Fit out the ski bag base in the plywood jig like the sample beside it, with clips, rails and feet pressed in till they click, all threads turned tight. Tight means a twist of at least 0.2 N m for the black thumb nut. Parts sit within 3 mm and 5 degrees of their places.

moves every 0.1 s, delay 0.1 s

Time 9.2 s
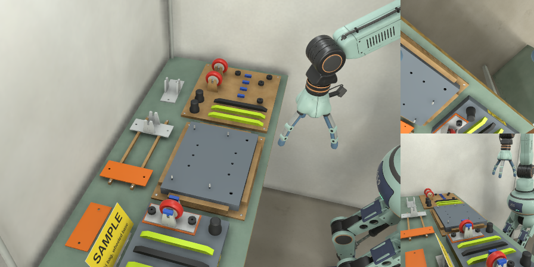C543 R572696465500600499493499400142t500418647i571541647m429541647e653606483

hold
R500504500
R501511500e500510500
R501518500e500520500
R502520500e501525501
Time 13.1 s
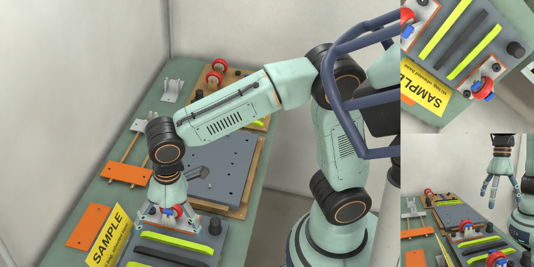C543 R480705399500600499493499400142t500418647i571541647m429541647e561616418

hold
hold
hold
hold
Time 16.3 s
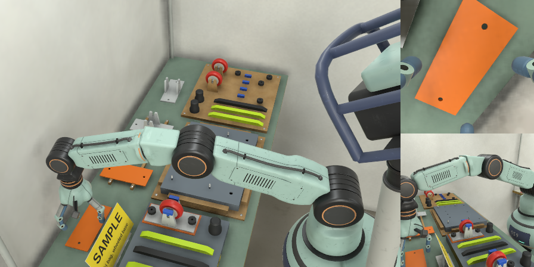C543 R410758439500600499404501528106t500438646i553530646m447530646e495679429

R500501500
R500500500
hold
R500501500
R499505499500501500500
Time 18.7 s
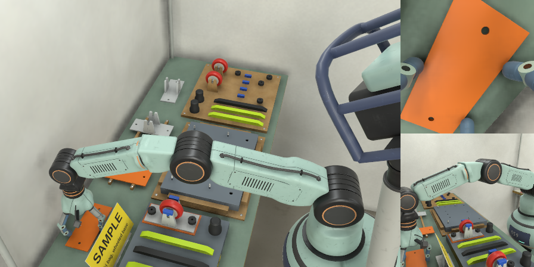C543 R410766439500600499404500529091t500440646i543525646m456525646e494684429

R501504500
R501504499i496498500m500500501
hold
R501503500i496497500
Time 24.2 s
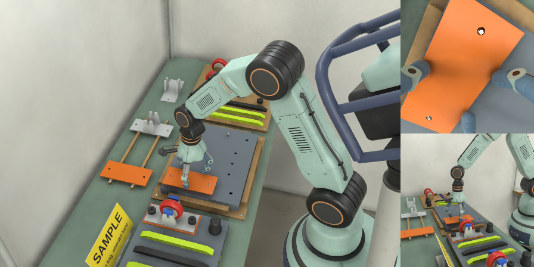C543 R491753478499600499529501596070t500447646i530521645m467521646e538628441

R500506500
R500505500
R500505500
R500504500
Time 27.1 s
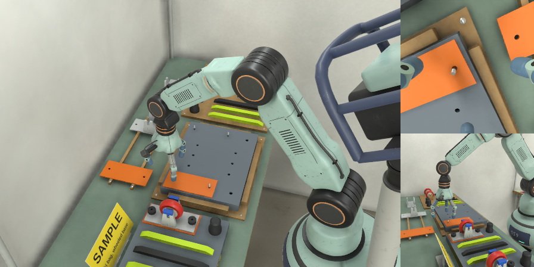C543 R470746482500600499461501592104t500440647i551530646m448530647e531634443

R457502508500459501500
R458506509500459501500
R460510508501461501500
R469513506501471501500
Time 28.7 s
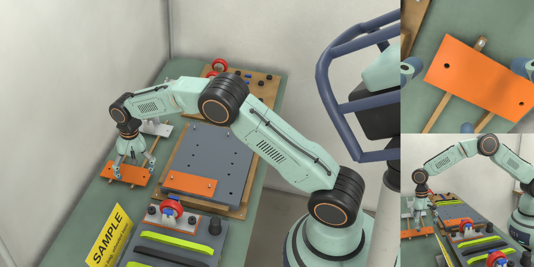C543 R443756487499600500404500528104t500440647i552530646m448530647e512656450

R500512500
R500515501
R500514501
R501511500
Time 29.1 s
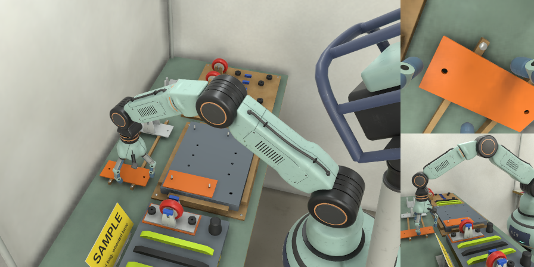C543 R443761488500600500404500528104t500440647i552530646m448530647e511658451

R501506500
R500502500
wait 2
Rt500505500i495497500m504498500
R500500500
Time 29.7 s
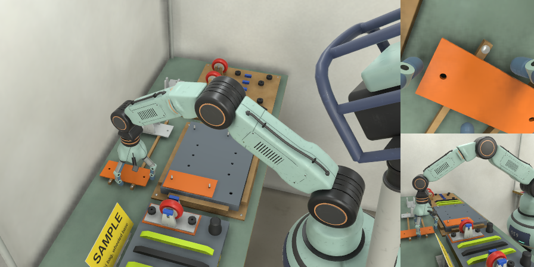C543 R443763488500600500404500528104t500440647i552530646m448530647e510659451

Rm504498500
Rt500502500i495498500m504497500
Ri495498500m504497500
Rt500497500i495497500m504497500
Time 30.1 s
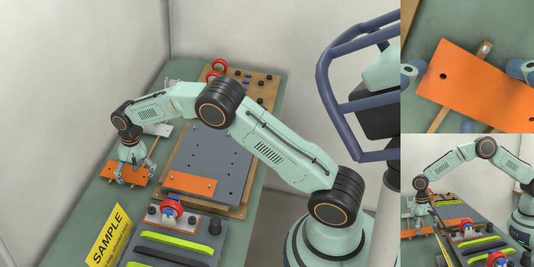C543 R443763488500600500404500528093t500445647i546527646m452528647e510659451

Ri496497500m504498500
Ri496497500m504498500
Ri496497500m504498500
Rt500503500i499500500m501500500
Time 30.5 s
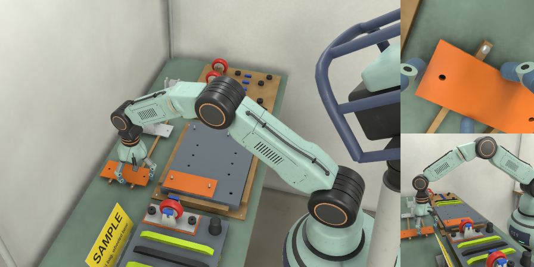C543 R443763488500600500404500528088t500442647i541524646m457525647e510659451

Rt500507500i494497499m506497499
Rt500507500
Rt500506500i493497499m507496499
Rt500506500i494497500m506497500
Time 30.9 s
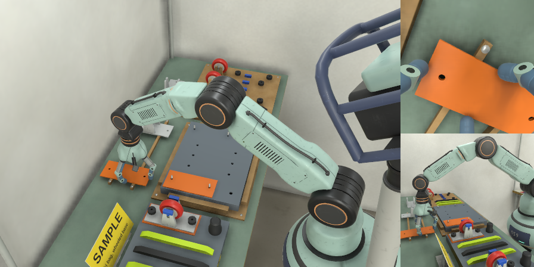C543 R443763488499600500404500528081t500446647i539522646m459523646e510659451

Ri494497500m506497500
hold
hold
hold
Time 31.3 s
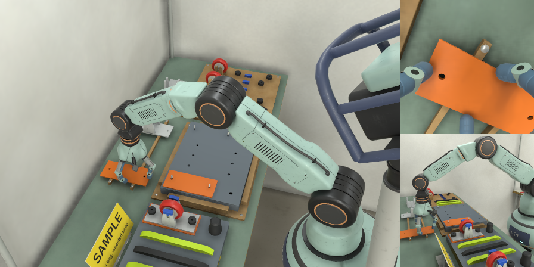C543 R443763488499600500404499528076t500451647i538521646m460522646e511659451

hold
R500500500
R500492500
R500484500
R502482501500502500500
R504485503500506500500
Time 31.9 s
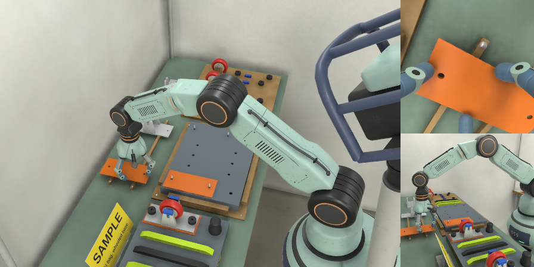C543 R443759488500600500404500528075t500452647i538520647m460521647e511657451

R510484510500517500500
R518481516500529500500
R524481521500538500500
R527484523500543500500
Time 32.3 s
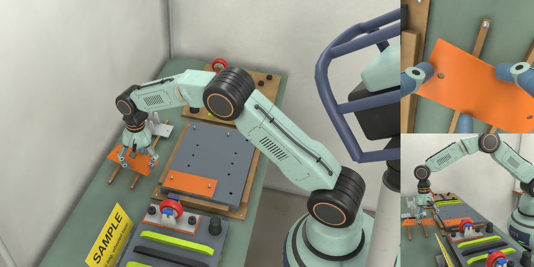C543 R449751493499600500418500557075t500452647i538520647m460521647e515652452

R528488525500544500500
R528490524500544500500
R529491525500545500500
R528492524500544500500
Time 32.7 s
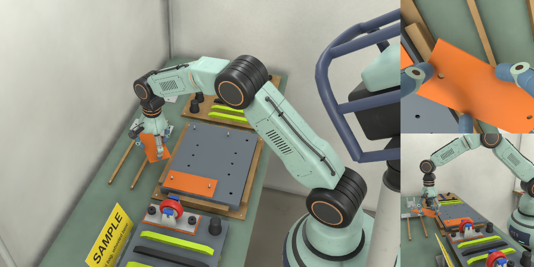C543 R461746503499600500472500596075t500452647i538520647m460521647e523646455

R528493524500545500500
R528494524500545500500
R528495524500545499500
R528496525500545499500
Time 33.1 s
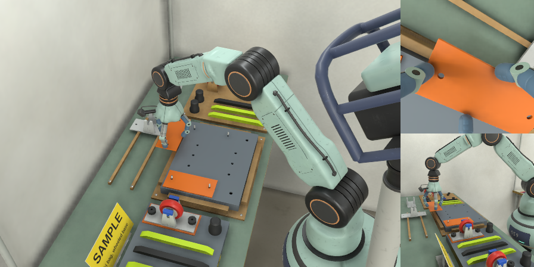C543 R474743514499600500538501592075t500452647i538520647m460521647e529643458

R528497525500545500500
R528498525500545500500
R528499524500545499500
R528501524500544499500
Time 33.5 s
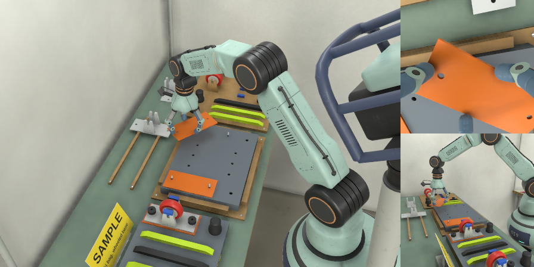C543 R486742525499600499588501547075t500452647i538520647m460521647e534642463

R527504524501544500500
R526507523501542500500
R520508516500531499500
R512509510500520499500
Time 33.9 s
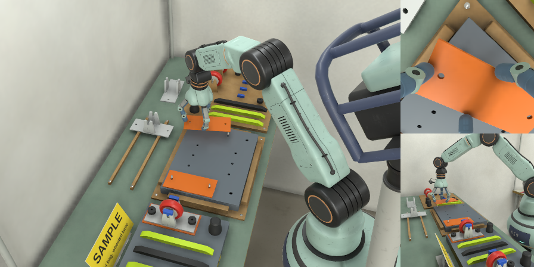C543 R498744535499600500599501485075t500452647i538520647m460521647e538642469

R505508505501510500500
R502506502501504500500
R501508500
R500511500
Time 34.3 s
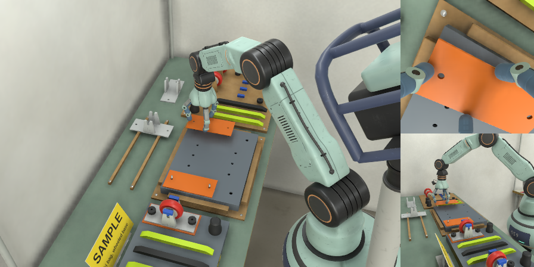C543 R500747537499600500596501471075t500452647i538520647m460521647e539644471

R499508500
hold
hold
hold
R501500500
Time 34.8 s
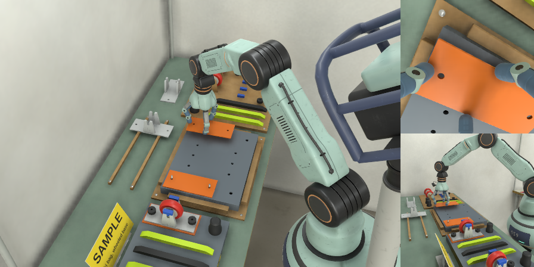C543 R500750537499600500596501471075t500452647i538520647m460521647e538645472

R502502501499501501500
R503503501499502501500
R502505501
R500505500
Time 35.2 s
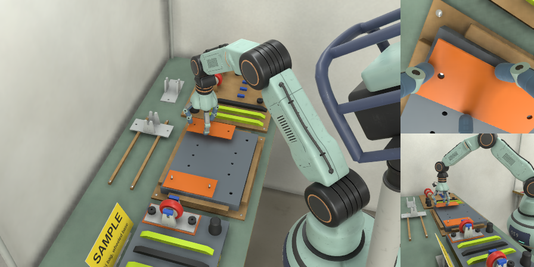C543 R501751538498600499595501470075t500452647i538520647m460521647e538645472

R500506500
R500505500
R500505500
R500505500
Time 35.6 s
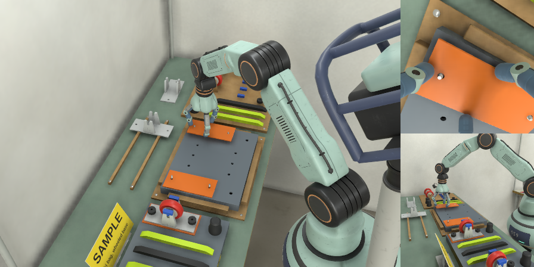C543 R501754538498600499595501470075t500452647i538520647m460521647e538646473

R500505500
R500505500
R500504500
R500502500
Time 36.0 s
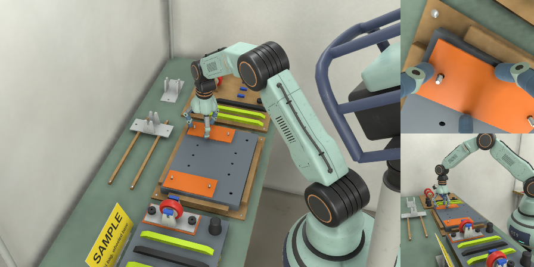C543 R501756538498600499595501470075t500452647i538520647m460521647e537647474

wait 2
R500500500
Rt500499500i498501500m503500500
Rt500496500i504505500m497504500
Rt500494500i508507500m493506500
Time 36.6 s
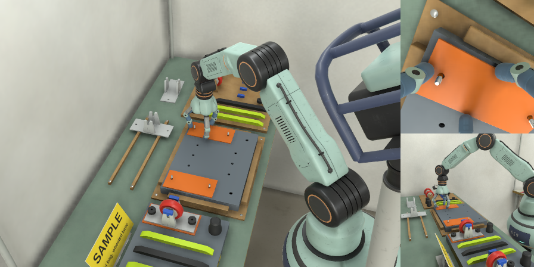C543 R501756538498600499595501470075t500451647i538520647m460521647e537648474

Ri509506500
hold
hold
Ri501501500
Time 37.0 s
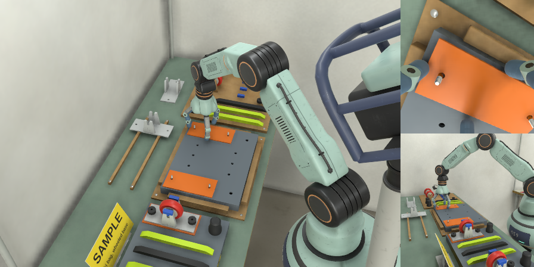C543 R501756538498600499595501470092t500446647i547527647m454527647e537648474

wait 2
R500491500t500512500i490494500m510494500
R500483500
R501484500500499500500t500512500i490494500m510494500
R502489503500497500500t500512500i490494500m511494500
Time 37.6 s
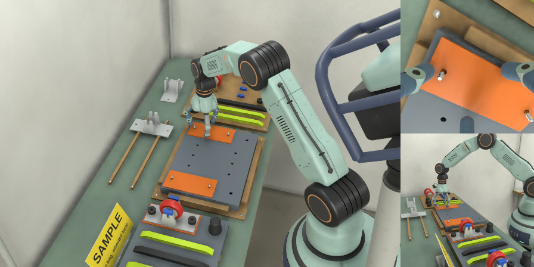C543 R501753538498600499595501470076t500455647i540523647m460523647e538646473

R506490508500493500500t500512500i489494500m511494500
R511489514500487501500t500512500i489494500m511494500
R520489523500477501500t500505500i494496500m505497500
R527490532500469501500t500505500i495497500m505497500
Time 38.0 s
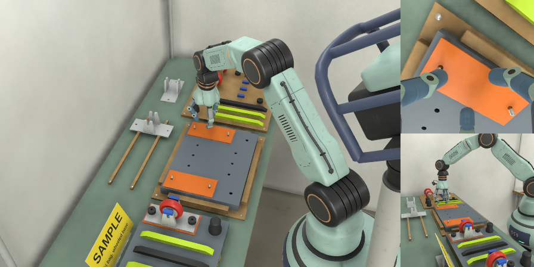C543 R503747541498600500598502481048t500469647i528516647m472516647e540645473

R530493537500465502500t500503499i497498499m503498499
R530497538500464502500t500505499i494497498m506496498
R531500537500464501500t500502499i497498499m503499499
R530502537500464501500t500504499i495497499m505497499
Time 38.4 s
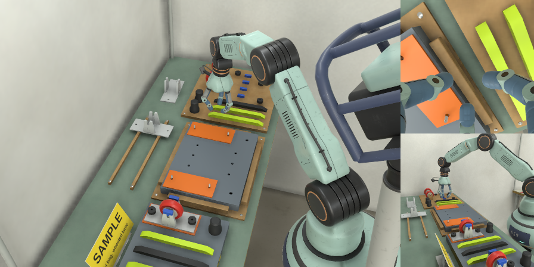C543 R516744556496600498595505531036t500475646i523513646m478513646e547649482

R530504537499464502500t500498501i501501501m499501501
R530507537499464502500m498501501
R531511537499464501500
R528514535500466501500
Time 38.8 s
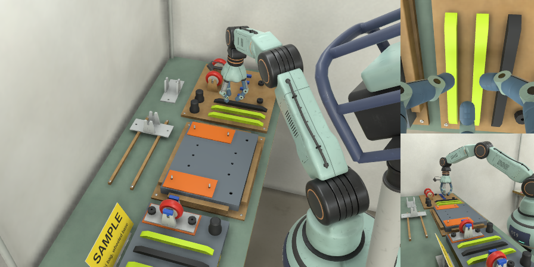C543 R529746572495600495565507576033t500475646i521512646m479512646e554662494

R521516527500474501500
R514515517500484500500
R506510508500492500500
R502507503500497500500
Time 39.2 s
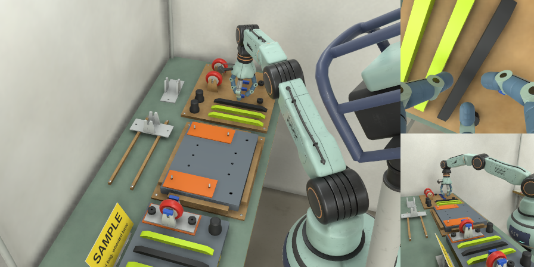C543 R539752584497600492531508595035t500474647i522513646m478513646e559680504

R500508501
R500510500
hold
R500502500
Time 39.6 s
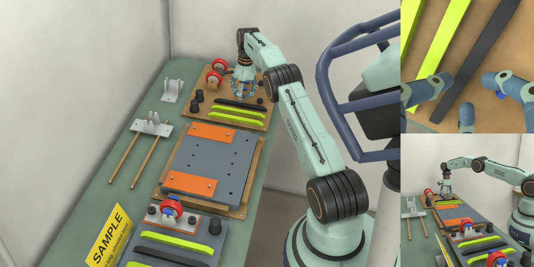C543 R539756585497600492528508596035t500474647i522513646m478513646e560683505

hold
hold
R499505500
R498511500
R499514500
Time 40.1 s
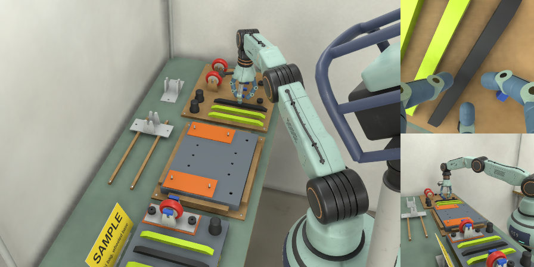C543 R539757585497600492529508595035t500474647i522513646m478513646e560684506

R500513500
R500509500
R500505500
hold
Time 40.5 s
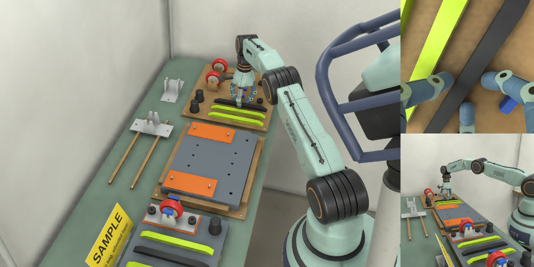C543 R539763585497600492529508595035t500474647i522513646m478513646e559686506

hold
Rt500505500i496498500m504498500
hold
Rt500506500i496497500m504498500
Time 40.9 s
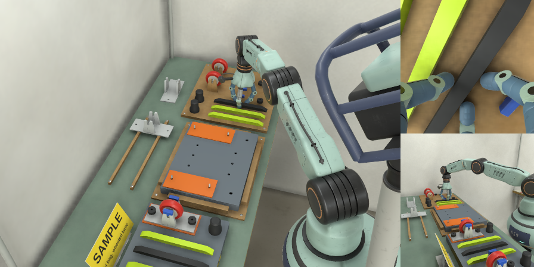C543 R539763585497600492529508595031t500476647i521512647m480512646e559686506

Rt500506500i496497500m504498500
Rt500500499i496497500m504498500
Ri500499500m504497500
Rt500500499m504497500
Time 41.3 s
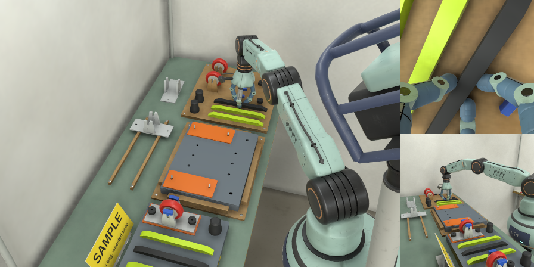C543 R539763585497600492529508595025t500478647i517510647m483510647e559686506

Ri501500500m504497500
Rt500501500m505497500
Rm505496500
Rm506496499
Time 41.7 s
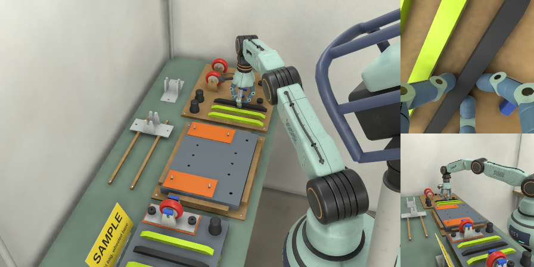C543 R539763585497600492529508595024t500477647i518510647m487509648e559686506

Rm507495499
Rm507495499
Rm507495498
Rt500504498i496498498m506495496
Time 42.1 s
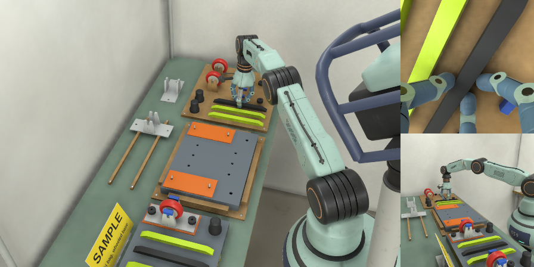C543 R539763585497600492529508595022t500476647i518510647m490507649e559686506

Rt500509497i491495496m510493493
Rt500513495i487493493m514490490
Rt500513495i489494494m514489490
R499499500i493495497
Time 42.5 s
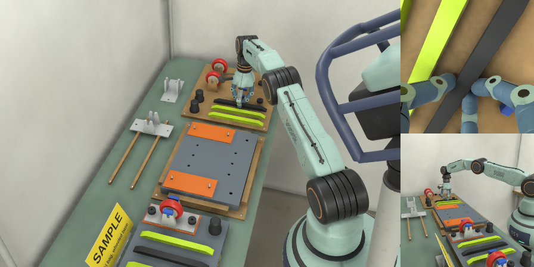C543 R539763585497600492529508595013t500478647i510507643m495507646e559686506

R499493500t500513495i496495498m510489493
R499486500i497495498
R499485499
R498486495m509488492
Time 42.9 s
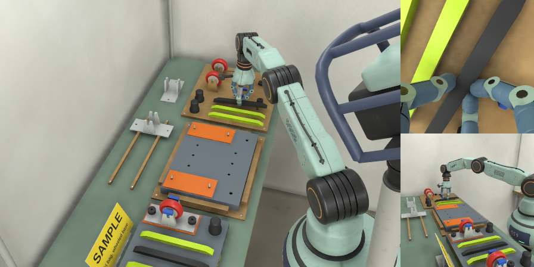C543 R539759585497600492529508596012t500478647i510507644m496507646e559684506

R495483485
R491478473i496495497m507487493
R486478461
R482481452
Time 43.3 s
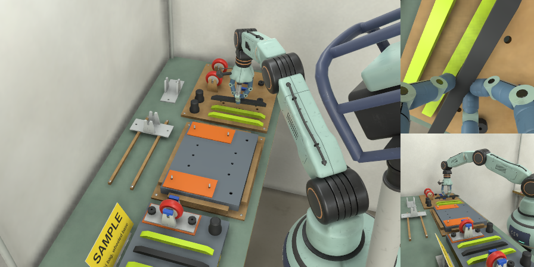C543 R536751576497600493529508595012t500478647i510506644m496507646e557671500

R480485447500499500500
R480488445t500513494m506486493
R480491444
R480493445
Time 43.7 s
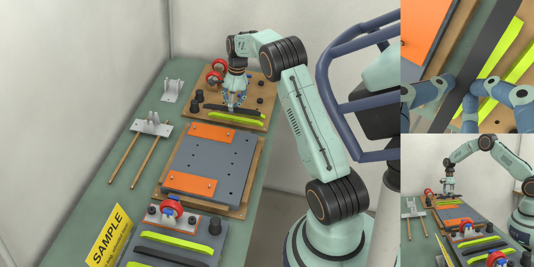C543 R527745553497600494528507596012t500477647i510506644m496506646e552648484

R480495445
R481497446i497495498m505486493
R480499445
R480502446
